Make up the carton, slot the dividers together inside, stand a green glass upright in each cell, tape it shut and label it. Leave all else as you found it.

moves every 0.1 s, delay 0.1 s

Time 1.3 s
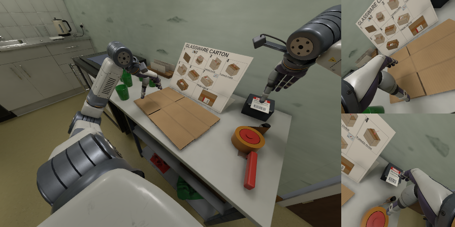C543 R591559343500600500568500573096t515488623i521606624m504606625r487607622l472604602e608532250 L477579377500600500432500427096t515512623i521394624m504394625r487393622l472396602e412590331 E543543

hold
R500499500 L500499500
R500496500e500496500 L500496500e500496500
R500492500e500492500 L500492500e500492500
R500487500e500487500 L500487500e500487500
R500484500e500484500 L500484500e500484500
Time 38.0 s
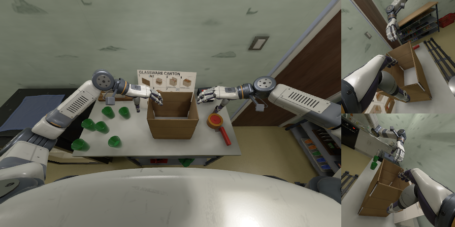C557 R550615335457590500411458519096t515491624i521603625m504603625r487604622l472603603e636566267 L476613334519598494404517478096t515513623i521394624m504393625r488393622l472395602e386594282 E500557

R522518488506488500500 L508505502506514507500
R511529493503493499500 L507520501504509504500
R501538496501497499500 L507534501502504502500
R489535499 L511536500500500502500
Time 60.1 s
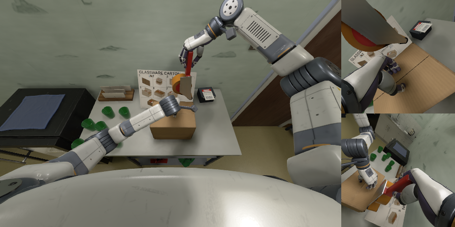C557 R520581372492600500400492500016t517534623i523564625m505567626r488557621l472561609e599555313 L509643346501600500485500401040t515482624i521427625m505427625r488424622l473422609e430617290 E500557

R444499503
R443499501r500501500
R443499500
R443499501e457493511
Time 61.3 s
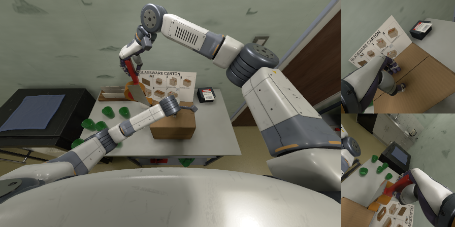C557 R458583357494600501400494501016t517535623i522565625m506567626r488556620l472561609e558551324 L508643346500600500485500401040t515482624i521427625m504427625r488424622l473422609e430616291 E500557

R478532475
R489542486500500500500r500501500
R497544494500500499500 Lt500501500
R503536498500500497500
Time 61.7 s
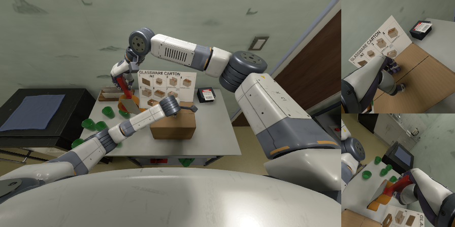C557 R451596347495600500400495501016t517535623i522565625m505566626r488555620l472561609e554556324 L509643346501600500485500401040t515482624i521427625m505427625r488424622l473422609e430616291 E500557

R507522500500500493500r500499500e497500500
R509509501500500489500
R509502501500500487500
R509499501500500486500m499483492r500501500
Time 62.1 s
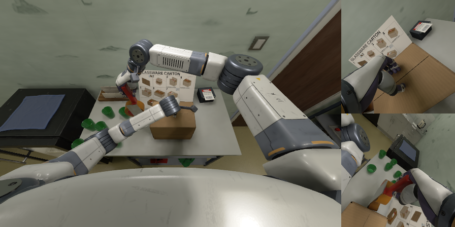C557 R454605346507600500400507501016t517534623i522565625m505566625r488555620l472561609e553558324 L508643346501600500485500401040t515482624i521427625m504427625r488424622l473422609e430616291 E500557

R510499501500500485500 Lt500500501i500499501
R510499501500500485500
R510499501500500486500t501537480i499479492m501486494r500499500
R510500502499500489500 Lt500501500i500499500
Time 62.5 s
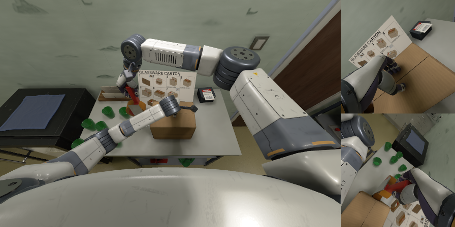C557 R457604346522597500403522501016t518534624i521565625m503566624r488556620l472561609e548553324 L509642346501600500485500401039t515482624i521427625m504427625r488424622l473422609e430616291 E500557

Rt501533483i499474491m501481493
Rt501531484i498472490r500501500 Li500499500
R505501501500501495500 Lt500502500
hold
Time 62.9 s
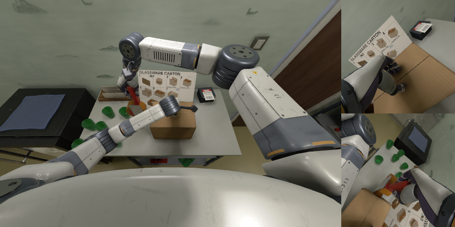C557 R458604346527596500404527500017t518537623i520569626m503568625r488555620l472561609e546551324 L509642346501600500485500401040t515482624i521427625m504427625r488424622l473422609e430616291 E500557

hold
Rt500531484r500498500 Li500498500
R506496501
R508488502499500497500
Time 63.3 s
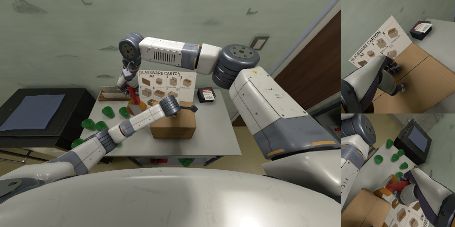C557 R459604346527596500404527501016t517537623i518569625m503568625r488555620l472561609e546551324 L509643346501600500485500401040t516482624i521427625m505427625r488424622l473422609e430616291 E500557

R510480502t500531484i502471490r500504501
R511476502500501498500e503483501 Lt499500500i500499500
R512476501500501498500e508482500 Lt500499500
R513479501500501500500t499531484r500497499 Li500500501
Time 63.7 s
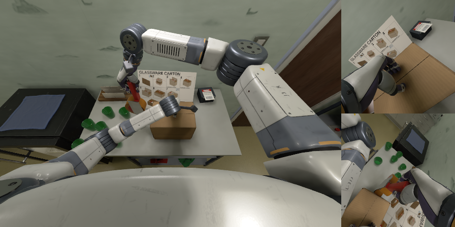C557 R461596346524597500403524501016t518537623i517569626m503568625r488558621l472561609e549549324 L509643346501600500485500401040t516482624i521427625m505427625r488424622l473422609e430616291 E500557

R517482502500501502500
R523486502500500505500 Lt500498500
R528490502499500508500t498531484m502481492r500501500 Lt499499500
R529491501499500509500 Lt499500501
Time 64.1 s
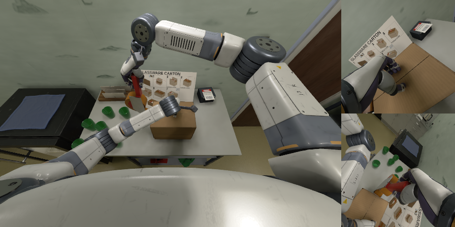C557 R465590346516599501401516501016t517537623i517569625m503567625r488555620l472561609e560547324 L509642346501600500485500401040t516482624i522427625m505426625r488424622l473422609e430616291 E500557

R528492501500501509500 Lt499501501i499499500
R526495501500500508500t498531484r500499500
R525498502499500507500
R523500502499500507500e529509492 Lt500502500
